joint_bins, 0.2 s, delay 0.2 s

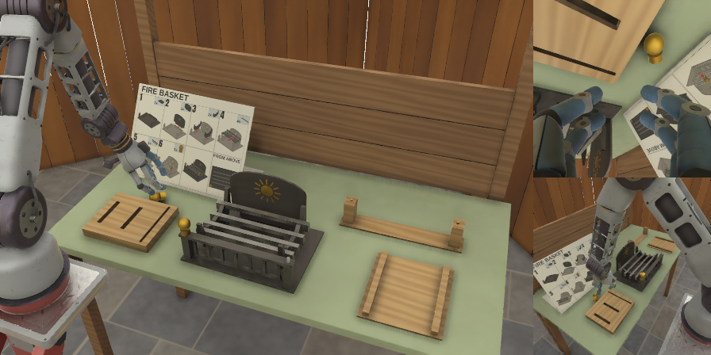R joints -12 37 127 -78 25 59, 706 -5 120, 25 -37 -89, 88 46 6, 44, tips 19 -30 146, 18 30 146, -18 30 146, -18 -30 147. Torso joints 519. Base. Camera -332 -814 1057, 74 33 -59, 38 -92 -4

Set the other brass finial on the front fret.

122 136 123 101 129 109 88 128 128 128 128 128 128 128 128 128 128 128 128 128 128 128 128
